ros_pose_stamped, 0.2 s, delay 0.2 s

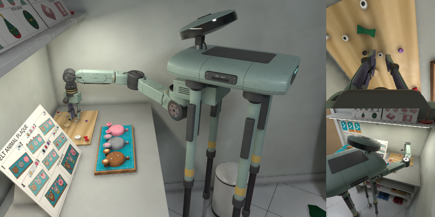R 848 146 50, 0 0 -100, -95 -31 0, 25. Base. Camera -307 1060 752, 47 -77 -43, -85 -52 1
pose: {position: {x: 0.8480, y: 0.1464, z: 0.0495}, orientation: {x: 0.811, y: -0.585, z: 0.000, w: 0.001}}
gripper: {position: 0.0254}
base: {forward: 0.0000, left: 0.0000, turn_left: 0.000}

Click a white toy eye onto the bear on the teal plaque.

pose: {position: {x: 0.8481, y: 0.1460, z: 0.0311}, orientation: {x: 0.811, y: -0.585, z: 0.000, w: 0.000}}
base: {forward: 0.0000, left: 0.0001, turn_left: 0.000}
